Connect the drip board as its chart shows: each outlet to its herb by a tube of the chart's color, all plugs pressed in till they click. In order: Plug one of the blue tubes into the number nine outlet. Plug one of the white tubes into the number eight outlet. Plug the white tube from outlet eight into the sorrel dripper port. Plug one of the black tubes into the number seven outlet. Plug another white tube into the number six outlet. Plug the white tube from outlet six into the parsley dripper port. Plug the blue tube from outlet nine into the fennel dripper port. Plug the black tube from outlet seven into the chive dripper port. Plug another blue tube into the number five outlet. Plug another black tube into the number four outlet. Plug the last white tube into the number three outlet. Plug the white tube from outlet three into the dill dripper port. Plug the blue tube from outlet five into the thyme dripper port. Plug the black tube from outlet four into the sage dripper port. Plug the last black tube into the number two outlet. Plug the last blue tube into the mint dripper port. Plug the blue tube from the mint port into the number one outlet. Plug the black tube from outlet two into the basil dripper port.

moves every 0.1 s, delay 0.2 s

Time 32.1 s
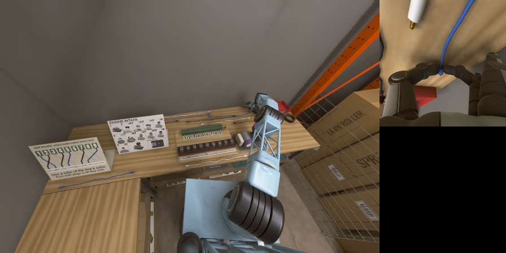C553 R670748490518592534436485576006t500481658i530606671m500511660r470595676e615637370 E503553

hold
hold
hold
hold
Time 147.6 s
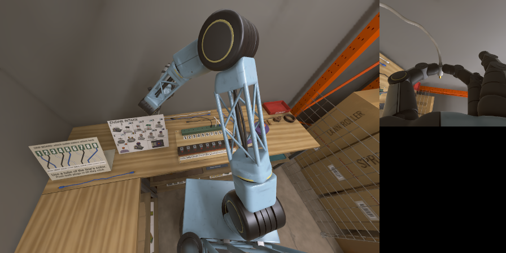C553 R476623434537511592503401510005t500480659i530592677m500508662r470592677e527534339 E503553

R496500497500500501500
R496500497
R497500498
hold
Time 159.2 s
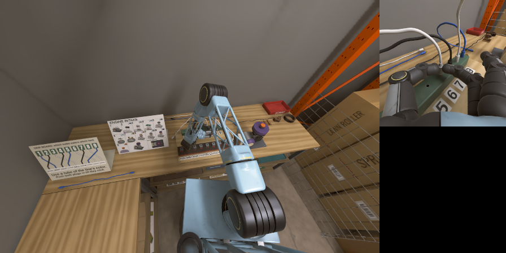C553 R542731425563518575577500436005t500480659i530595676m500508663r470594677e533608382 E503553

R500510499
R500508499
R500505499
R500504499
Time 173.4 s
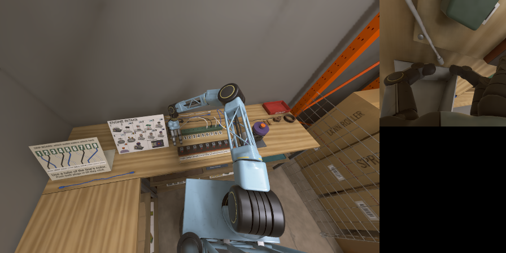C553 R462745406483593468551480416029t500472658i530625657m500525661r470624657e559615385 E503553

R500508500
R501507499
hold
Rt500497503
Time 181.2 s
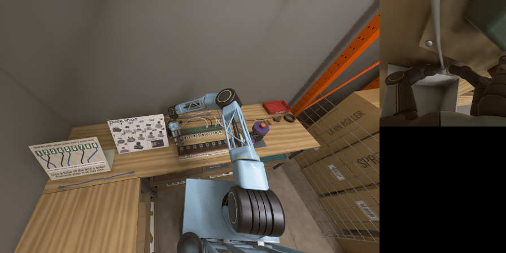C553 R461750407483592465564483425024t500476656i530625657m500523660r470625657e557622386 E503553

hold
hold
R499500500
Rt500503500m500497500
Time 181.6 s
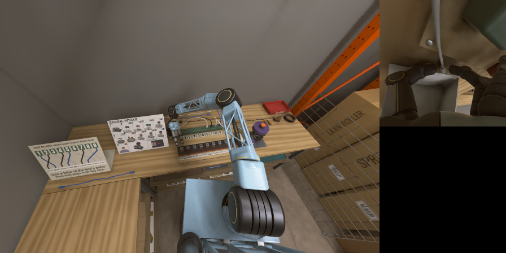C553 R461749408483592464564482425026t500474659i530625657m500523660r470625657e557622385 E503553

Rt500505499m500495500
Rt500505499m500495500
Rt500504499m500495500
Rt500503500m500495500
Rt500503500m500495500
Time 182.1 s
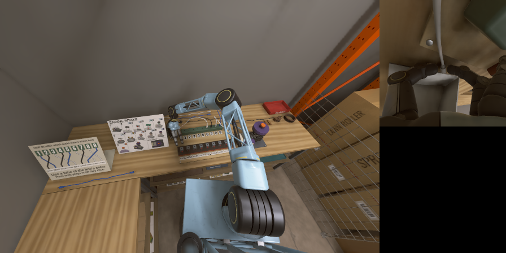C553 R461749407483592464564482425017t500478658i530625657m500519660r470625657e557622385 E503553

Rt500504500m500495500
Rt500504500m500495500
Rt500500499m500499500
Rt500505496i500497503m500490494r500497503
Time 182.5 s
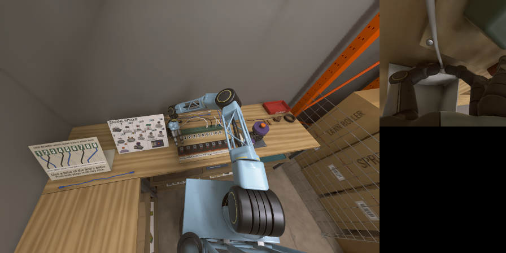C553 R461749407483592464563482425009t500481659i530625657m500514660r470625657e557622385 E503553

Rt500510493i500493506m500481488r500493506
Rt500515491i500493506m500476483r500493506
Ri500492506r500492506
Rt500516490i500492506m500475483r500492506
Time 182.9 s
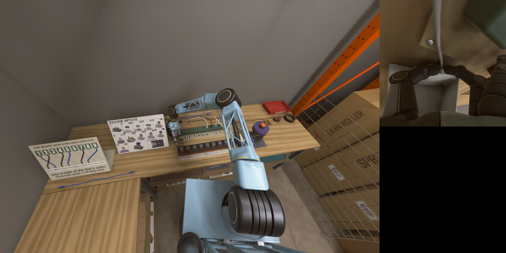C553 R461749407483592464563482425007t500482657i530620661m500512660r470621660e557622385 E503553

Ri500492506r500492506
Ri500492505r500492505
Ri500492505r500492505
Ri500492505r500492505
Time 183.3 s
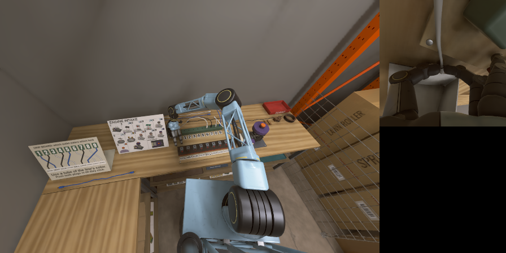C553 R461749408484592464563482425006t500482658i530613666m500512660r470612667e557622385 E503553

Ri500492505r500492505
Ri500492505r500493504
hold
hold
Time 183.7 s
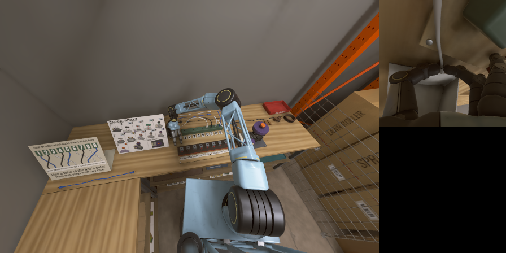C553 R461749407484592463563481425006t500482658i530611668m500512660r470602673e557622385 E503553

hold
R500500500i500492505r500498501
R500496500
R500491500
R500485500i500492505
R500479500
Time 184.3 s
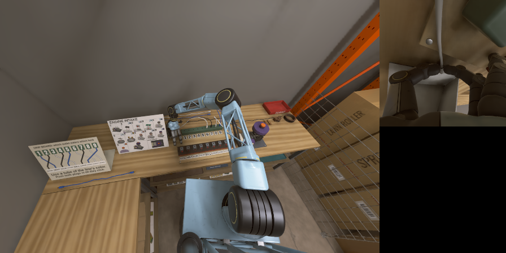C553 R461748407484592463563481425006t500482658i530607670m500512660r470598675e557621385 E503553

R500481499
R501491499
hold
hold
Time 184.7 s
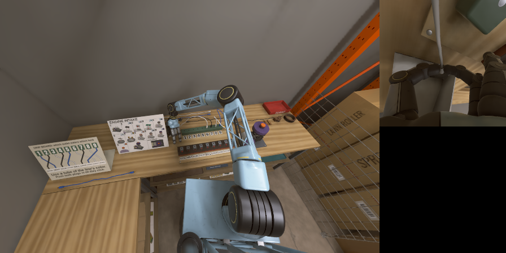C553 R461741407483592464563482425006t500482658i530600675m500512660r470597676e559616385 E503553

hold
R500499500
R503493501
R509481502
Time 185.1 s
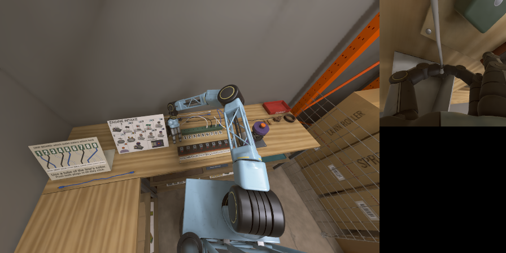C553 R461741407483592464563482425006t500482658i530600675m500512660r470597676e559616385 E503553

R522472505503500498500
R538469509507499495500
R550474511510498492500
R558482513513497488500
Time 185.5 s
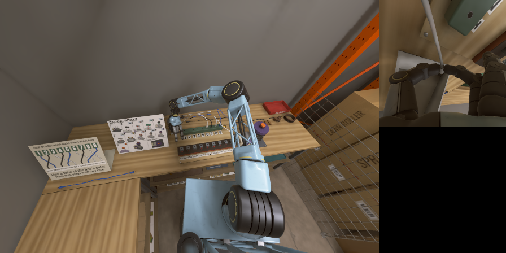C553 R468732409485593467563483424006t500482658i530600675m500512660r470597676e563609384 E503553

R561488513516497486500
R561489512518496484500
R562489508519496483500
R561489502520496482500
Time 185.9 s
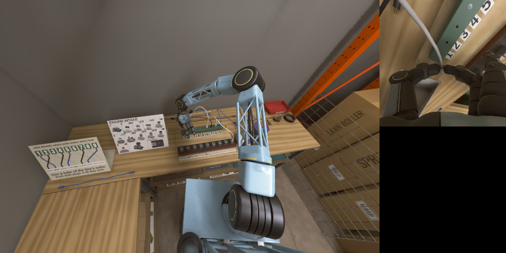C553 R494725415503599488564489424006t500482658i530600675m500512660r470597676e571588378 E503553

R559490495521496481500
R556490488521496481500
R553490481520496481500
R551491473519496481500e469482490
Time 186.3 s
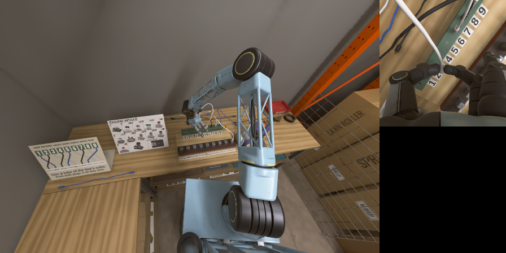C553 R520721416528594519567495426006t500482658i530600675m500512660r470597676e564565369 E503553

R549492466520497481500e473495498
R547493459520497482500
R545494454520497482500
R544493452519497482500
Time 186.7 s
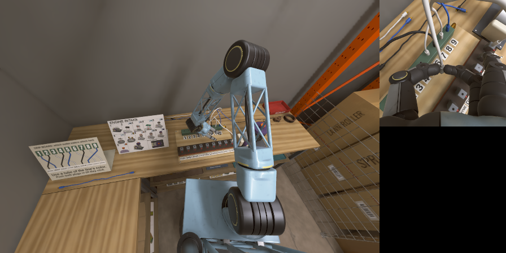C553 R543717404548575546570499429006t500482658i530600675m500511660r470597676e552556364 E503553

R543496454516497484500
R542502460514498487500
R540510470511499489500
R533521491507500493500
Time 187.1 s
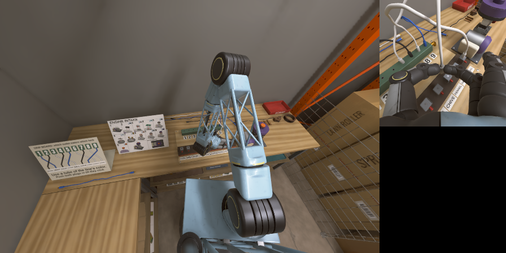C553 R563714385558549564574500433006t500482658i530600675m500511660r470597676e542567369 E503553

R526526509503500496500
R520518516
R515507515
R508501509
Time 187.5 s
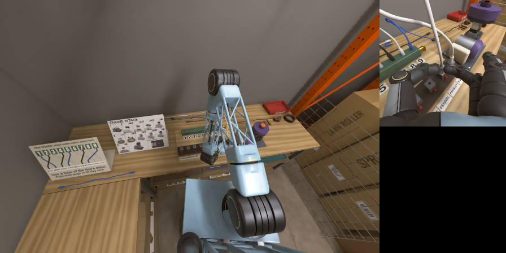C553 R577722383561539569575500433006t500482658i530600675m500511660r470597676e542588378 E503553

R503500503
hold
hold
R500501500
R499504500499500501500
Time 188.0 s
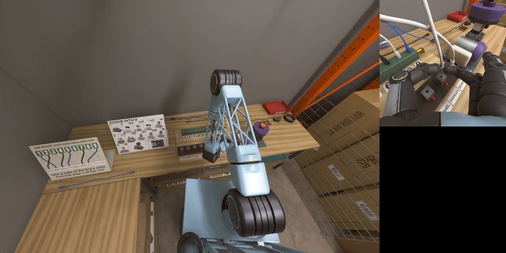C553 R579723386562539569574500433006t500482658i530600675m500511660r470597676e544587378 E503553

R499507500498500502500
R500506500
R500505500
R500504500
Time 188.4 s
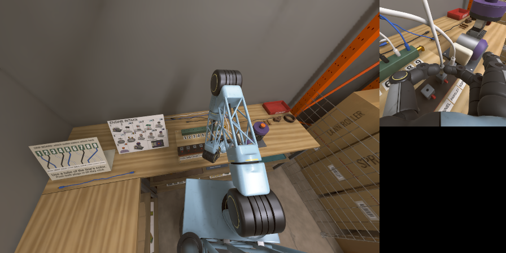C553 R579725386561541568574500433006t500482658i530600675m500511660r470597676e544587379 E503553

R501504501
R501504500
R500503500
R500502500
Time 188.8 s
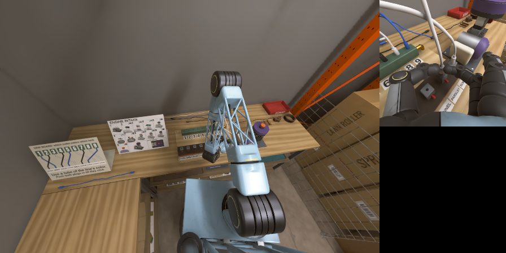C553 R579727387561541568574500433006t500482658i530600675m500511660r470597676e544589379 E503553

hold
hold
hold
hold
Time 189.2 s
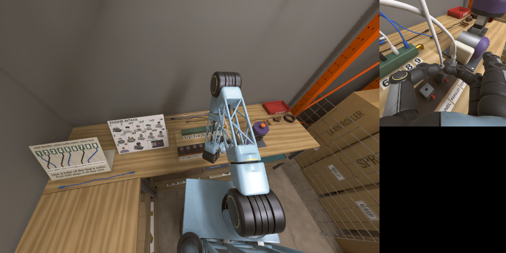C553 R579727386561541568575500433006t500482658i530600675m500511660r470597676e544590379 E503553

hold
R500502500
R499505499
R499507499
R500507500
R500508500
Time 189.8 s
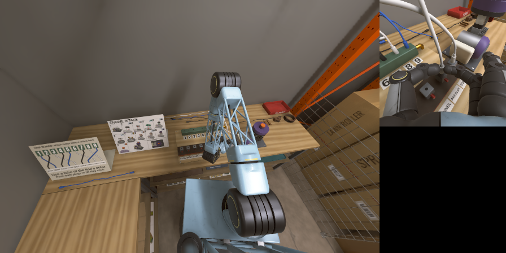C553 R579728386561541568575500433006t500482658i530600675m500511660r470597676e544591380 E503553

R500509501
hold
hold
R500502501
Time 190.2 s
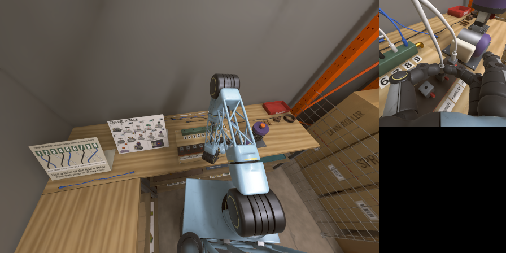C553 R579730386561541568574500433006t500482658i530600675m500512660r470597676e544594380 E503553

R500500501
hold
hold
R500502500
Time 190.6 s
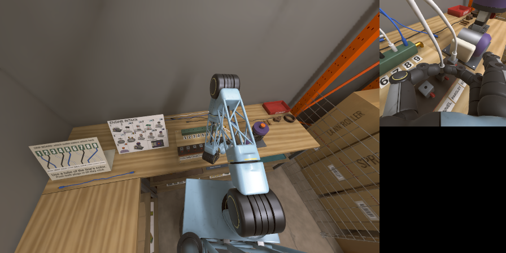C553 R579730386561541568575500433006t500482658i530600675m500511660r470597676e544593380 E503553

R500504500
R500505501
R500506501
R500505501
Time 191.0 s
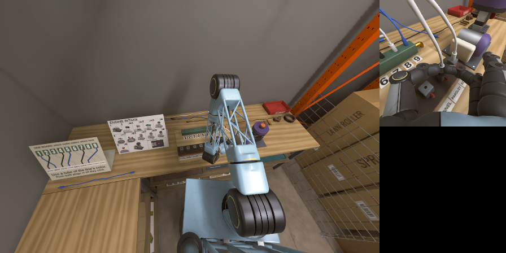C553 R579730386561541568575500433006t500482658i530600675m500511660r470597676e544594381 E503553

R500503501
hold
hold
R500501500t500509495m500487492
R500500500t500500501m500499500
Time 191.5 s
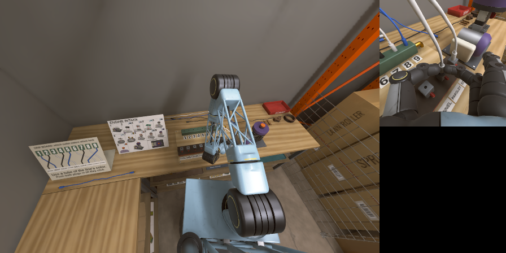C553 R579730386561541568574500433006t500482658i530600675m500512660r470597676e544594381 E503553

Rt500499500m500501500
hold
Rt500498500m500502500
R499499499t500498500
R491497492t500495500i500502499m500505500r500502499
R479496486t500493499i500513492m500509500r500514492
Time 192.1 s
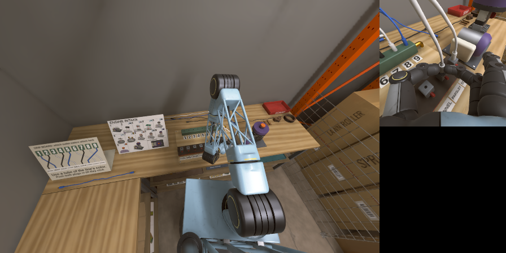C553 R579730386561541568574500433008t500481659i530600675m500512660r470597676e544594380 E503553

R463495484t500492500i500514491m500511500r500520487
R449493485t500495499i500513491r500520487
R441492487t500498500i500512491r500514490
R440488489i500511491r500509493
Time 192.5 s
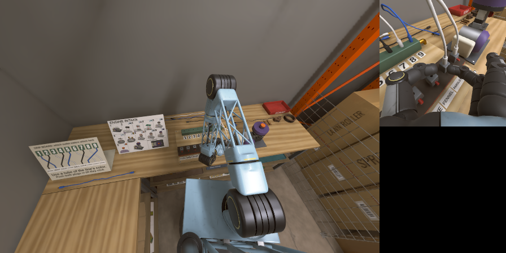C553 R567728380561541568575500433025t500474658i530611668m500522660r470612667e534594379 E503553

R450471493498499497500i500508493
R465455499495497495500i500505496r500502498
R480449509492495492500
R490451519491494490500
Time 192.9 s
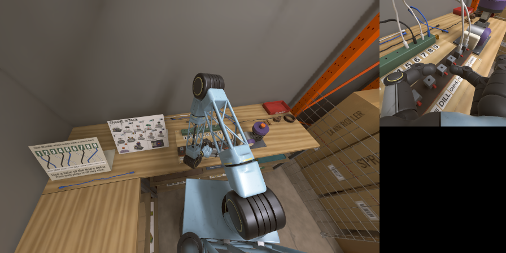C553 R546721376561541568575498434029t500473658i530622659m500525660r470623659e523588374 E503553

R494454527490494489500r500503497
R496454532489493488500
R498454536488491486500e520451470
R502456539486490485500e522456471
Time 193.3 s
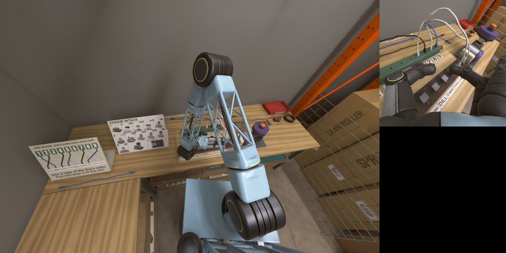C553 R540700383561541567579478442029t500473658i530625657m500525660r470622660e525562363 E503553

R506458541485490484500e521460471
R512461543485490485500
R517466543484490486500
R523473542482491488500
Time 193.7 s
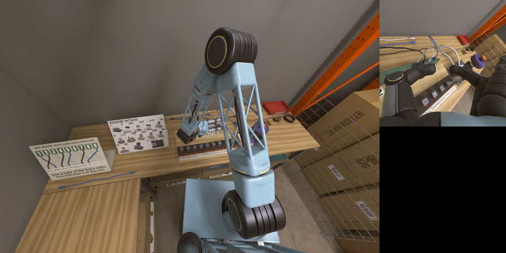C553 R540681400561541567577450461029t500473658i530625657m500525660r470622659e534542350 E503553

R526480540480492492500e520479479
R529487537480493495500
R530490535480494497500
R532495533480494498500
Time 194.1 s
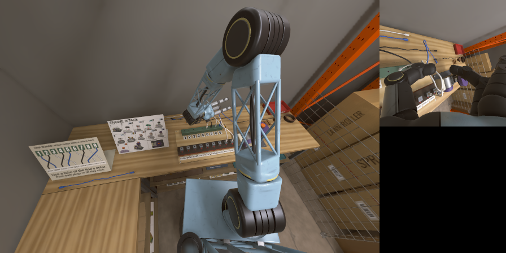C553 R549669419561549563570429488029t500473658i530625657m500525660r470622659e543531340 E503553

R533499531481494500500
R533503528482495502500
R534507525482495503500
R535511524482496504500
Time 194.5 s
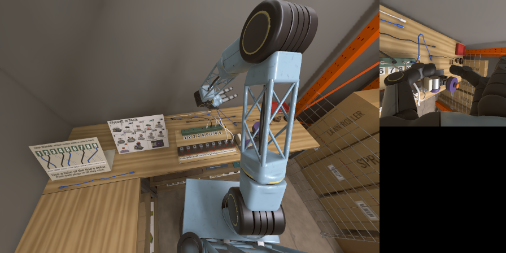C553 R563667433558563551567427515029t500473658i530625657m500525660r470622659e553529338 E503553

R538517523482498506500
R540525521482500509500
R542534516483502511500
R542540511483504512500
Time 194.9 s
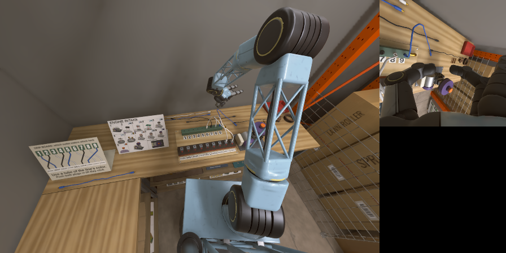C553 R578673443552579534569438537029t500473658i530625657m500525660r470622659e567534344 E503553

R539544505484505512500
R535547501485505511500
R533549497486505510500
R532550496487505510500
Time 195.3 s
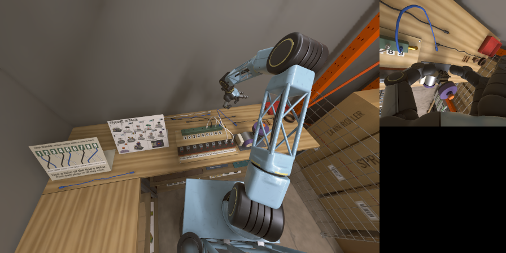C553 R595690448538592509580462546029t500473658i530625657m500525660r470622659e588551355 E503553

R531552496488504509500
R528554496489504508500
R521552497492503505500e516553515
R512545498496501502500e505539512
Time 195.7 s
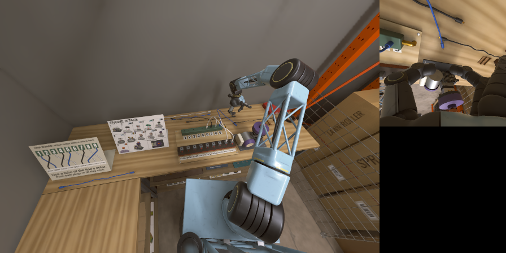C553 R609712446524596487588485546029t500473658i530625657m500525660r470622659e604575363 E503553

R505535499499500501500e502527508
R502526500
R501517500
R500508500
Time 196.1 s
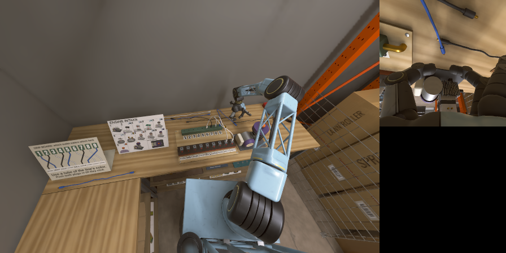C553 R615731445518596478590494544029t500473658i530625657m500525660r470622659e609594369 E503553

hold
hold
R501512500506502502500
R502525500511503504500
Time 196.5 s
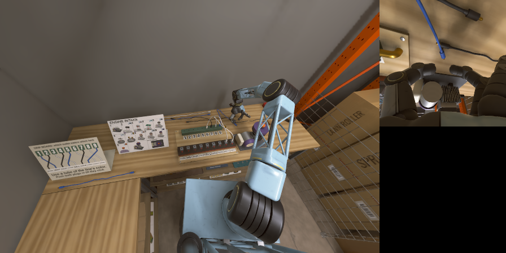C553 R615736445518596478590493544029t500473658i530625657m500525660r470622659e609597369 E503553

R503531499512503505500
R502529500511503505500
R500524500507502503500
R500517499503501501500e500507502
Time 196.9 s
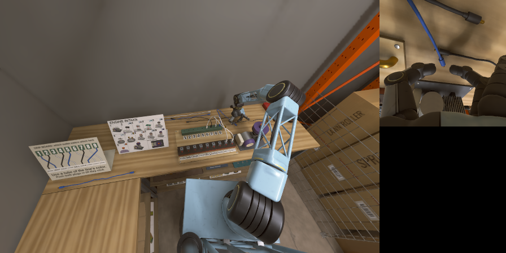C553 R616745445513599489591493540029t500473658i530625657m500525660r470622659e614599367 E503553

R500509500
hold
Rt500499501
hold
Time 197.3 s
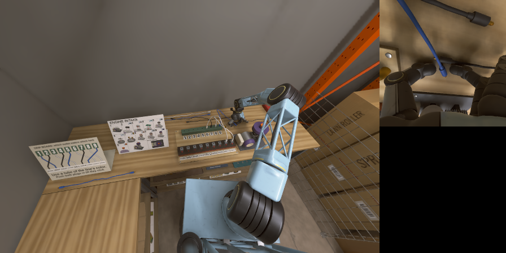C553 R616752446510599495592493538028t500474657i530625657m500525660r470622659e616602367 E503553

Rt500500501m500498500r500503497
R500500500t500504501m500495500
R499497500m500495500
Rt500504501m500495500r500503497
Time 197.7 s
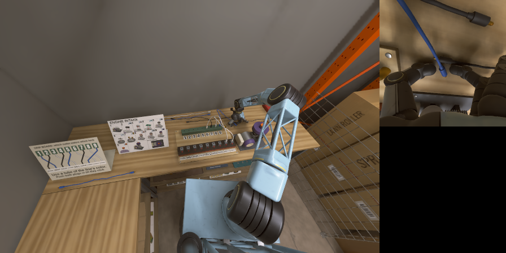C553 R616752446510599495592493538027t500474657i530625657m500524660r470622660e616602367 E503553

Rt500503500m500495500
Rt500503500m500495500
Rt500504500m500495500
Rt500504500m500495500
